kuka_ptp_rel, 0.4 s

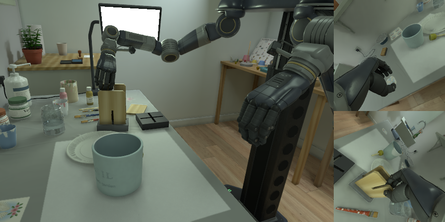R joints 38 66 -52 52 84 -85 -86, 615 -248 924, 21 1 -98, 7 100 2, 2, tips 17 37 124, 26 55 125, 5 53 125, -13 51 122, -27 51 109. L joints 88 40 -53 124 50 -102 0, 376 362 981, 0 0 -100, -100 0 0, 29, tips 15 -25 124, 21 -69 125, 4 -69 125, -12 -70 122, -28 -72 109. Torso joints 574. Base. Camera 719 692 1196, -35 -86 -37, -93 36 5

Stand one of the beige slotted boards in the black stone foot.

R: PTP_REL {A1 8.19, A2 -5.00, A3 -1.32, A4 18.33, A5 2.29, A6 -9.80, A7 4.02}
R: GRIP(0.0)
L: PTP_REL {A1 0.23, A2 -0.46, A3 -0.35, A4 -0.02, A5 -0.40, A6 0.25, A7 -0.34}
L: GRIP(29.7)
SET_torso({t1 2.1})
